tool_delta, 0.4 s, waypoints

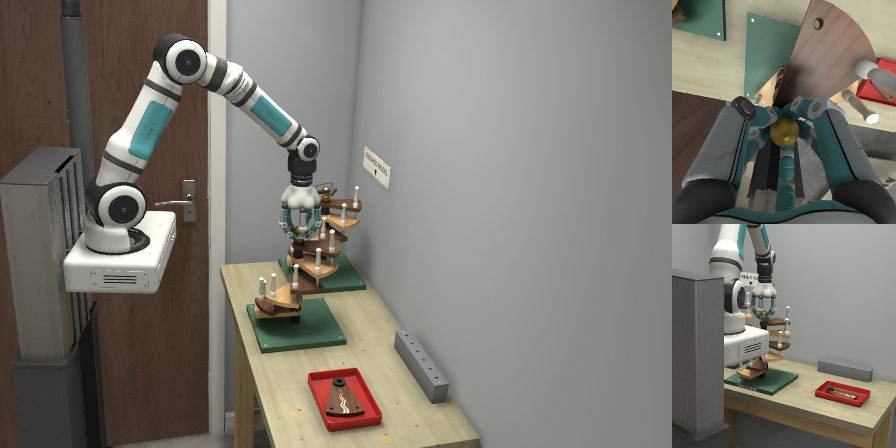R -53 739 1702, 0 100 0, -42 0 -91, 17, tips 0 -16 143, 14 -10 143, 11 12 143, -6 15 143, -15 -4 144. Base. Camera 1017, 3 38 92, 100 -7 0

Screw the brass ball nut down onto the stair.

R500500498500500500503t500499500i501500500m500501500r499501500l499500500 B500500500
